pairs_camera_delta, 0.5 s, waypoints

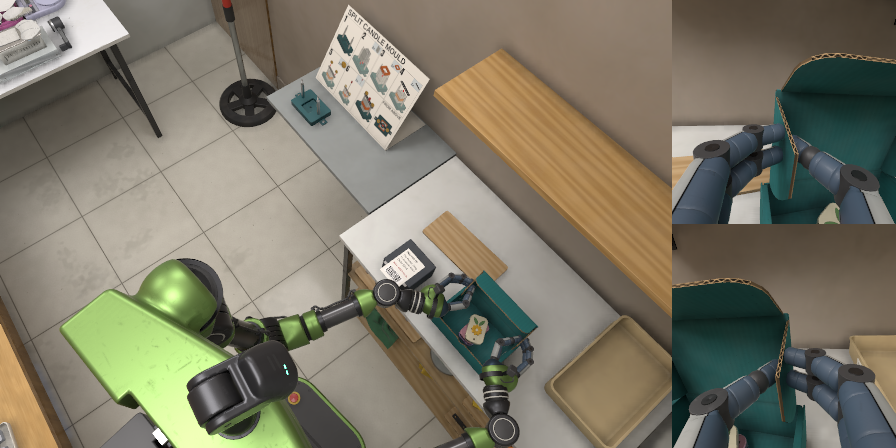R 483 309 1302, 63 -65 41, 77 58 -27, 0, tips 0 -8 144, 12 8 145, -12 8 144. L 366 169 1370, 91 -34 25, 42 82 -40, 0, tips 0 9 144, 12 -7 144, -12 -7 144. Base. Camera 2271, 1 -44 -90

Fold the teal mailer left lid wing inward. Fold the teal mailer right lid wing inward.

R: position x=-21 y=+16 z=+8 rotation rx=+0.6 ry=+0.8 rz=-0.4 thumb thumb_x=+0 thumb_y=+10 thumb_z=-5 index index_x=+0 index_y=-9 index_z=-3 middle middle_x=+0 middle_y=-6 middle_z=-2 | L: position x=-19 y=+19 z=+6 rotation rx=+0.6 ry=+1.0 rz=-0.4 thumb thumb_x=+0 thumb_y=-10 thumb_z=-5 index index_x=+0 index_y=+8 index_z=-4 middle middle_x=+0 middle_y=+7 middle_z=-2 | base forward=+0 left=+0 turn_left=+0.0
